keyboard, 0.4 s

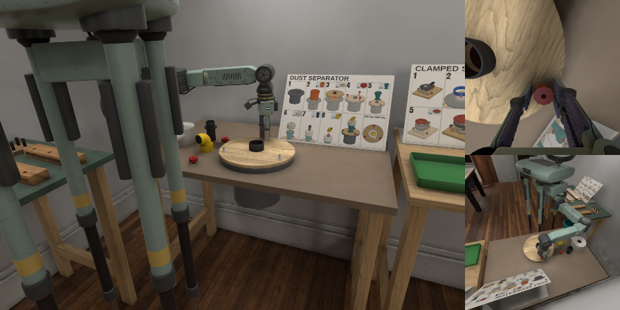R 122 385 1098, 1 100 0, -6 0 100, 36. Base. Camera 437, -2 40 92, 100 5 0

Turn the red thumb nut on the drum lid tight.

> q7 z7
